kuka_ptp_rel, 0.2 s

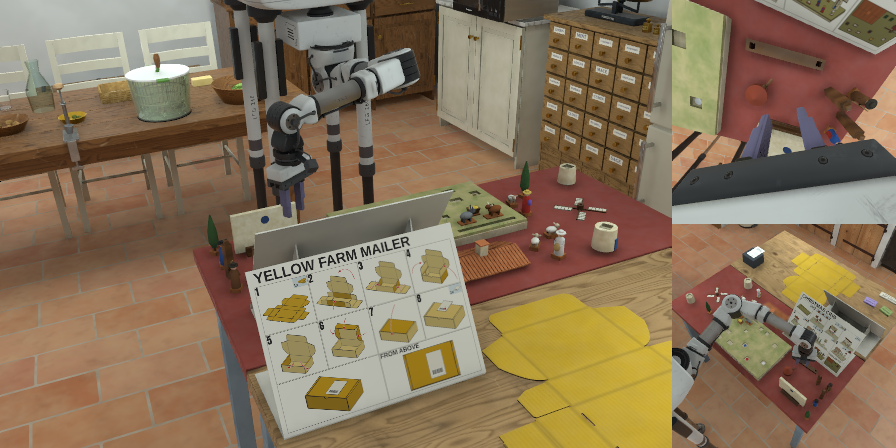R joints -12 106 97 92 74 83 -108, 693 -306 156, 0 1 -100, 50 -87 -1, 36. Torso joints 637. Base. Camera 2059 -751 847, -82 33 -46, 40 92 -5

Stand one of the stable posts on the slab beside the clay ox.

PTP_REL {A1 7.07, A2 -1.12, A3 0.65, A4 -5.68, A5 0.55, A6 0.70, A7 3.77}
